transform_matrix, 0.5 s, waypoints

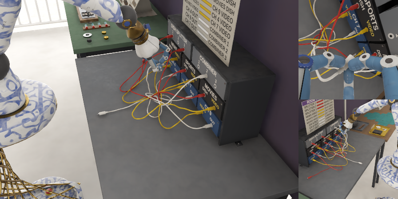R 638 -60 1061, 52 12 -84, 53 -82 22, 8, tips 0 -14 132, 8 4 129, -11 7 133. Base. Camera 315 -970 1628, 23 76 -60, 96 -30 -1
matrix: 0.665 0.531 0.525 0.638 0.561 -0.820 0.118 -0.060 0.493 0.216 -0.843 1.061; gripper: 0.008; thumb: 0.000 -0.014 0.132; index: 0.008 0.004 0.129; middle: -0.011 0.007 0.133
base: 0.000 0.000 0.000

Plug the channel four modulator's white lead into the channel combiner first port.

matrix: 0.530 0.290 0.797 0.733 0.500 -0.866 -0.017 -0.085 0.685 0.407 -0.604 1.043; gripper: 0.000; thumb: 0.000 -0.007 0.127; index: 0.007 0.004 0.130; middle: -0.003 -0.003 0.125
